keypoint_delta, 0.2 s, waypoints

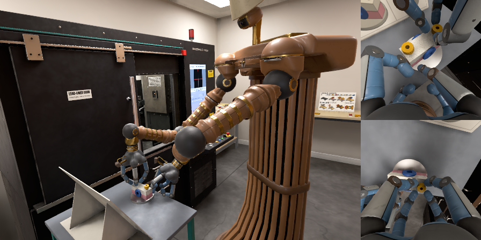R -273 546 977, -1 100 0, -27 0 96, 31, tips 0 -24 179, 25 0 179, 0 26 179, -25 0 178. L -178 605 964, -69 70 -17, -65 -51 56, 14, tips 0 0 179, 34 0 132, 0 -34 132, -34 0 132. Base. Camera 1492, -1 22 98, 100 5 0

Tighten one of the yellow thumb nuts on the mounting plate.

R499501501524500504476500496t500496500i505500499m500504500r497500500 L500504500511508491493493507t500495497i500500500m500500500r500500500 B500500500
